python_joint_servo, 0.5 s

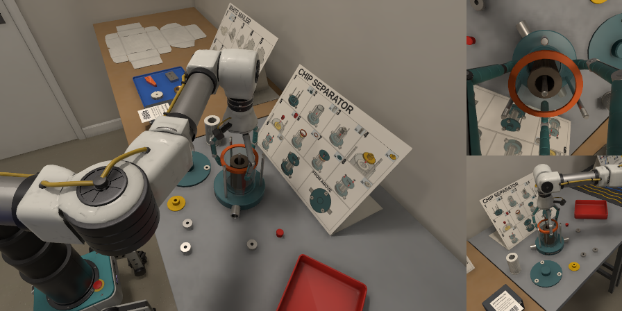R joints 90 35 -87 89 89 -92 -34, 653 -175 115, 0 0 -100, 5 100 0, 89, tips 0 -50 199, 45 27 199, -44 26 199. Torso joints 374. Base. Camera 421 -658 705, 28 64 -72, 91 -41 -1
arm.servo_j([1.578, 0.619, -1.527, 1.557, 1.551, -1.607, -0.585])
arm.gripper.move(0.089)
arm.move_thumb(0.000, -0.050, 0.199)
arm.move_index(0.045, 0.027, 0.199)
arm.move_middle(-0.044, 0.026, 0.199)
torso.move(0.374)
base.move(0.000, 0.000, 0.000)

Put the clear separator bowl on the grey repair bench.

arm.servo_j([1.622, 0.616, -1.517, 1.554, 1.585, -1.643, -0.585])
arm.gripper.move(0.075)
arm.move_thumb(0.000, -0.033, 0.197)
arm.move_index(0.021, 0.012, 0.196)
arm.move_middle(-0.021, 0.012, 0.196)
torso.move(0.375)
